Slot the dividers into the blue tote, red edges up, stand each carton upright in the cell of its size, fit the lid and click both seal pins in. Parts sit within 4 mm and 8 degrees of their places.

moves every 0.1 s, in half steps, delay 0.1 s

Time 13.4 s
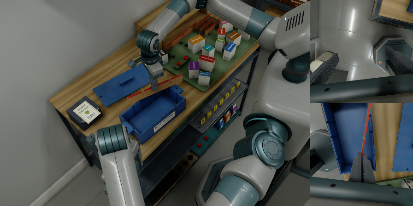C552 R478734452501600499446501584002e532662515 L465707336500600500539500592128e494670262

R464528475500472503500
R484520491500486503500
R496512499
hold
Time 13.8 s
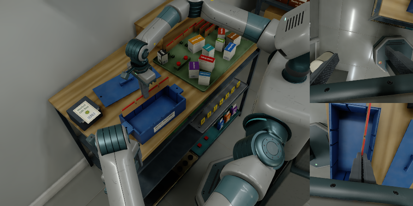C552 R472738448500600500433500574002e529665511 L465707336500600500539500592128e494669262

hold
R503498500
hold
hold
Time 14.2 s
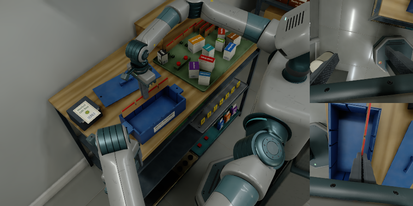C552 R471739447500600500433500574002e529665511 L465707336500600500539500592128e494670262

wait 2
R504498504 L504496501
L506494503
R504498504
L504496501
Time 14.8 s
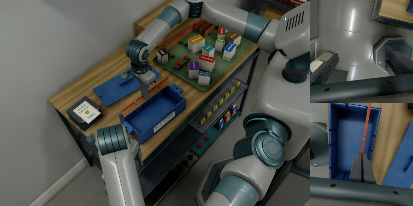C552 R472739448500600500433500574002e529665511 L465707336500600500539500592128e494669262

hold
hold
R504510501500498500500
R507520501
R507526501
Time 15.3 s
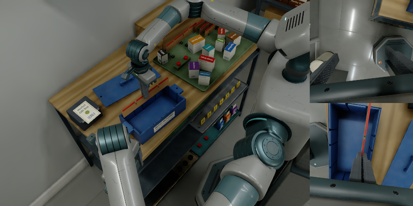C552 R472739448500600500433500574002e529666511 L465707336500600500539500592128e494669262

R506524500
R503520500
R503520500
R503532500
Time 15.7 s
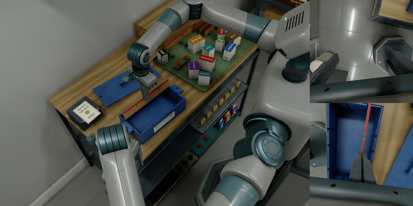C552 R472744448500600500432500574002e529669511 L465707336500600500539500592128e494669262

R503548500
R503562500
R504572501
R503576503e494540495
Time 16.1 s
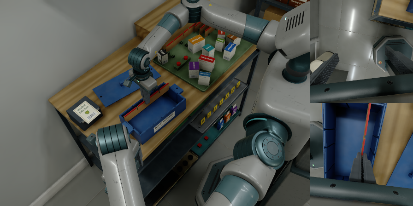C552 R472751448500600500432500573002e528674511 L465707336500600500539500592128e494669262

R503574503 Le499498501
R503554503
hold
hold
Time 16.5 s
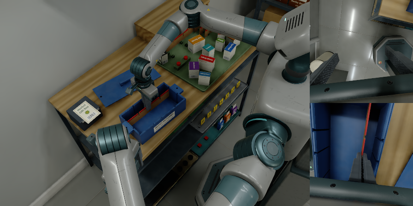C552 R472762448500600500432500573002e528678511 L465707336500600500539500592128e494669262

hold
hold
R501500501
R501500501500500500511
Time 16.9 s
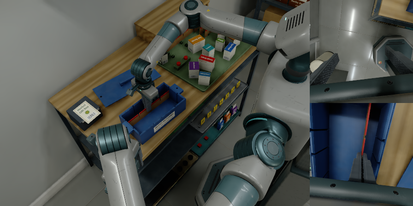C552 R472763448500600499432500573002e528678511 L465707336500600500539500592128e494669262

hold
hold
hold
R503482500
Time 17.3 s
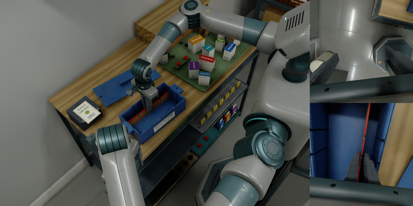C552 R472763448500600499432500573013e528679511 L465707336500600500539500592128e494669262

R503456500
R504422504500502500500
R507392510500506500500
R515392533500522500503
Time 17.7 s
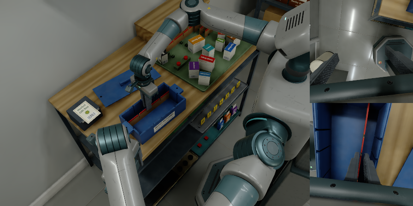C552 R472754449500600499433500574013e529673512 L465707336500600500539500592128e494669262

R528418567500544500500
R538454598500564500500
R544478614500576500500
R547492620501580499500
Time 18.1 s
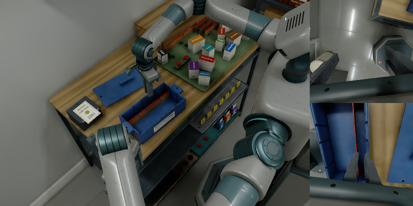C552 R477743461499600499457500590016e537667522 L465707336500600500539500592128e494669262

R547496620501582499500
R547498620501582499500 L503498500
R547498620500582500500
R549500621500582500500
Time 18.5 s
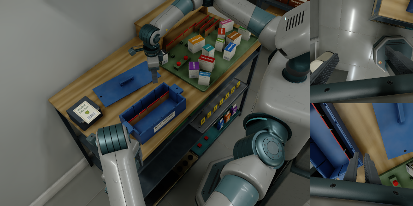C552 R484743481499600500502500600016e550666534 L465707336500600500539500592128e494669262

R549500621500580500500
R547500623501580499500e583496552
R546498621501582499500
R546498621501582499500
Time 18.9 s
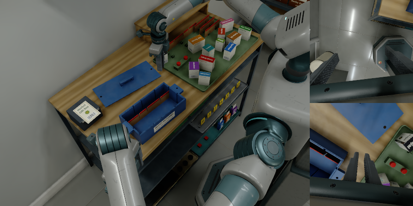C552 R491743500500600500546500589016e564666543 L466707336500600500539500592128e494669262

R547498620500582500500
R547498620500582500500
R549498621500582500500
R549498621501580499500
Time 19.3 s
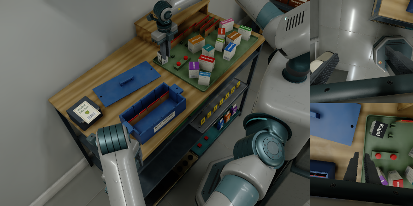C552 R498743520499600500581501559016e577667550 L466707336500600500539500592128e494669262

R547500620501580499500e566502523
R547500620501580499500e562498519
R547498620501582501500
R547498620501582501500
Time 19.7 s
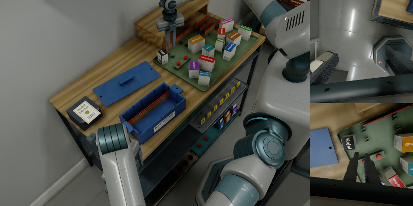C552 R505743539500600500598500518016e589667554 L465707336500600500539500592128e494669262

R547498620503582500500
R546498621501582499500
R546498621501582499500
R547502620500580500500
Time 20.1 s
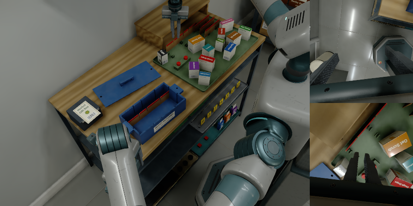C552 R512743559500600500596500472016e597668556 L466707336500600500539500592128e494669262

R547508620500580500500
R541522603503570500500
R531538575503552500500e506514503
R519542545503532500500
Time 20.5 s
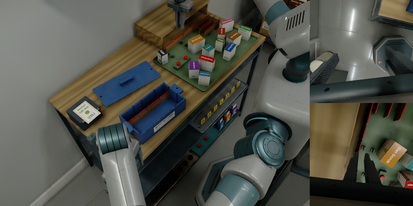C552 R518746576500600500577500437016e601671557 L466707336500600500539500592128e494669262

R511530521
hold
hold
hold
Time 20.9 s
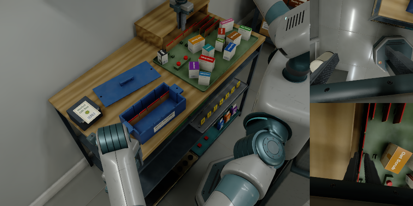C552 R519750579500600500573500431016e601672557 L466707336500600500539500592128e494669262

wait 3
R500498497
R498498496
hold
hold
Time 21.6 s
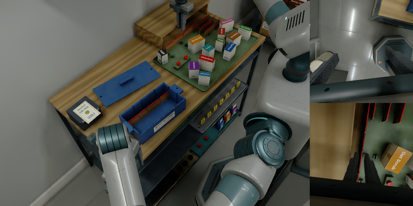C552 R519750578500600501573500431016e601672557 L466707336500600500539500592128e494669262

hold
hold
R504518498
R506538500
R506552500
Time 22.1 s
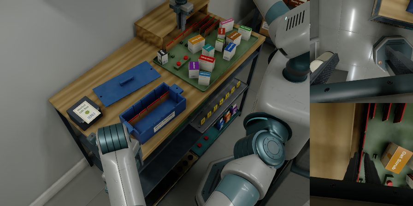C552 R519752578500600501573500431016e601673557 L466707336500600500539500592128e494669262

R506554500499498499500
R503550500
R501544499
R501530499
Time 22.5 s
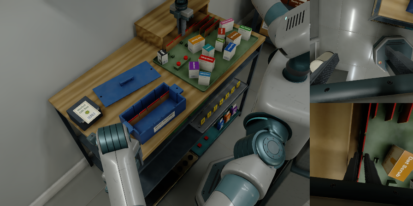C552 R519761578501600500573499432016e600676557 L466707336500600500539500592128e494669262

hold
hold
R503498500500502503484
hold
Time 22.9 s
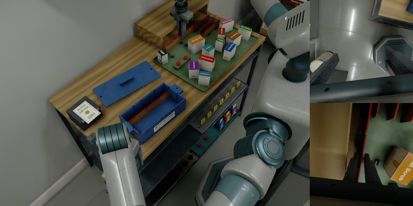C552 R519763578500600500573500432016e600677557 L466707336500600500539500592128e494669262

hold
R501498499500500500500
R501494499
R501476499
R501450499
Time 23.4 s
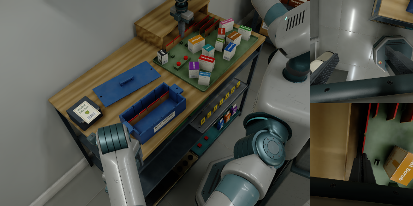C552 R519763578500600500573500432002e600677557 L466707336500600500539500592128e494669262

R501414499
R501386496500498500500
R498368485500490500500e501444496
R494370468500480500500
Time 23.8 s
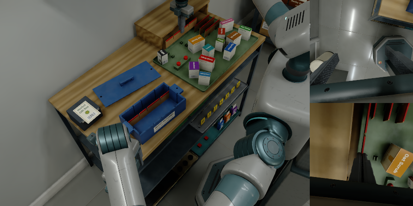C552 R519750578500600500573500432002e602671557 L466707336500600500539500592128e494669262

R485400437500460500500
R477436407499442499500
R472470386499430499500
R470488377499424499500
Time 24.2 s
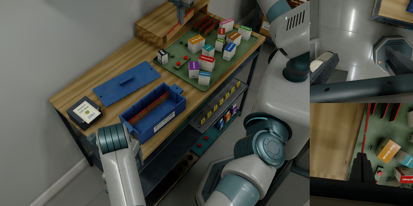C552 R517735568500600500587500450002e601665556 L466707336500600500539500592128e494669262

R468494372500422500500e466490493
R468498372500420500500e457490490
R468498372499420501500e453490489
R470498374497420500500e449494488
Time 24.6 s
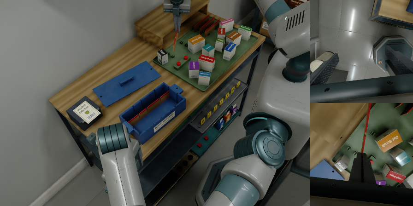C552 R511734548500600501600500492002e595663555 L466707336500600500539500592128e494669262

R468498372497420500500e443492485
R468498372497420500500
R468498372499422501500
R470498374500422500500
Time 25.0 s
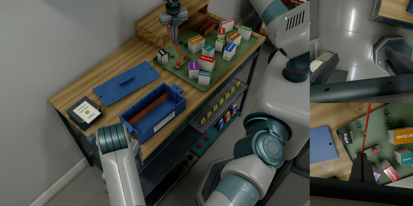C552 R506734527500600500593500536002e586662552 L466707336500600500539500592128e494669262

R470498374500422500500
R470498374499420499500
R470498374497420500500e414494461
R468500375497420500500e413496458
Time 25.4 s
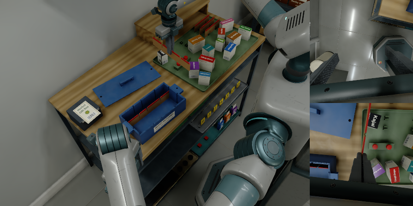C552 R501734507501600501569499573002e573661547 L465707336500600500539500592128e494669262

R468498375499422501500e413492452
R468498375499422501500
R470498374499422501500
R470498374499420501500
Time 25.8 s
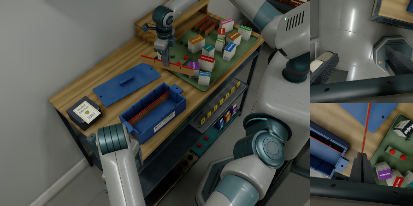C552 R495734487500600501531499595002e559660539 L465707336500600500539500592128e494670262

R470498374499420501500
R470498374497420500500
R470500374499422499500
R468498375500422500500
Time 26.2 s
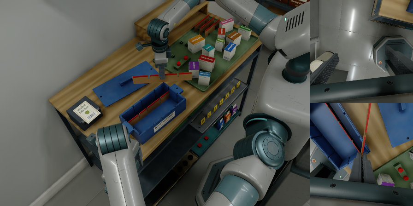C552 R490734466500600500486500599002e544661528 L465707336500600500539500592128e494670262

R468500375499422501500e416504411
R470504379499422501500
R475514398499436501500
R483526424499452501500
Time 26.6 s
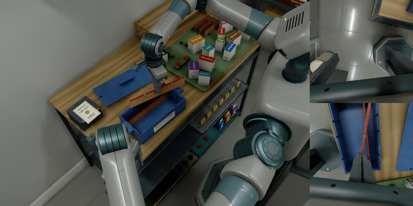C552 R485734446500600501446500584002e532662514 L465707336500600500539500592128e494669262

R490526455499472501500
R498520479
R501512493
hold
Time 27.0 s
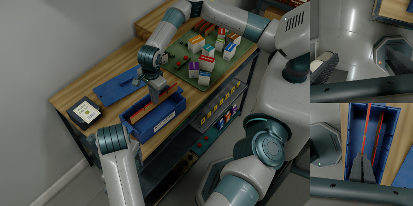C552 R483738438500600500433500574002e528665510 L465707336500600500539500592128e494669262

hold
hold
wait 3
R504496504
hold
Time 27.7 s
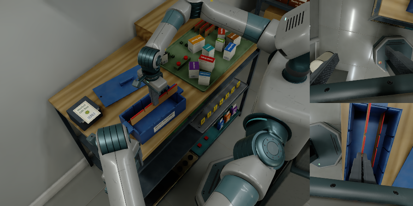C552 R483739438500600500432500574002e528665510 L465707336500600500539500592128e494669262

hold
hold
hold
R503510500500498500500
R503522500
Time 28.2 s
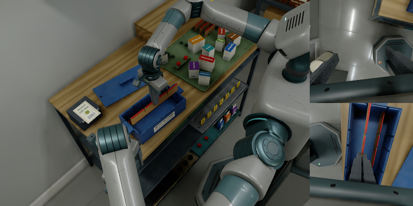C552 R483739439500600500432500574002e528665510 L465707336500600500539500592128e494669262

R503528500
R503524500
R503520500
R503520500
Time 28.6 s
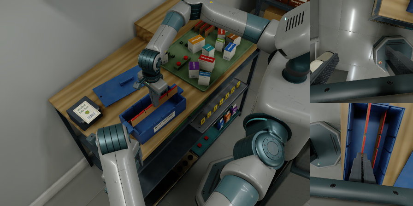C552 R483743438500600500432500573002e528668510 L465707336500600500539500592128e494669262

R503532500
R504548501
R503564503
R501572501
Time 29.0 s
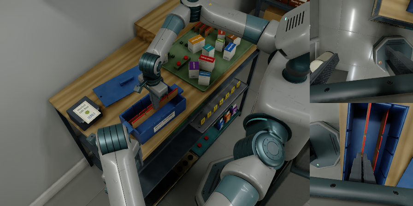C552 R483749438500600500432500573002e527672510 L465707336500600500539500592128e494669262

R503576500
R503574500
R503554500
hold
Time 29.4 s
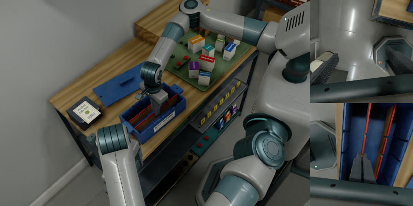C552 R483761438500600500432500573002e527680510 L465707336500600500539500592128e494669262

hold
hold
hold
hold
R501498501500500500511
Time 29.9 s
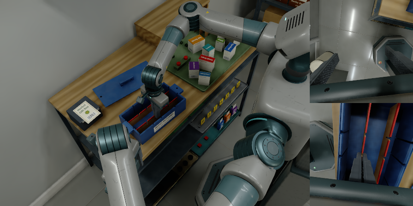C552 R483763438500600500432500573002e527680510 L465707336500600500539500592128e494669262

hold
hold
hold
R503482500
R503454500
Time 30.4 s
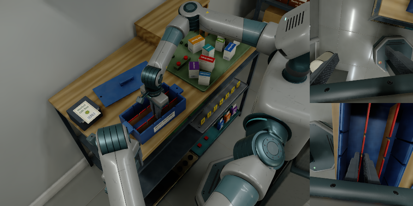C552 R483763438500600500432500573013e527680510 L465707336500600500539500592128e494669262

R506418505e506444505
R510390515
R526392543500500500503
R544422576500498500500
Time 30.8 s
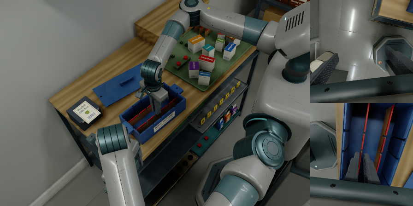C552 R483751440500600500432500573013e529670512 L465707336500600500539500592128e494669262

R561458608
R571482626
R574492632
R576496633501498499500
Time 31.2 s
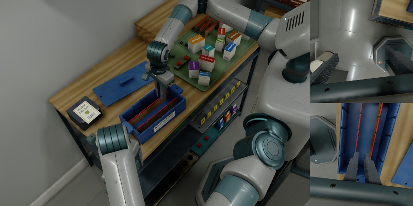C552 R492743456499600500431499573016e543668528 L465707336500600500539500592128e494669262

R576498633e614504592
R575500634e621500584
R575500634
R575500634499498499500
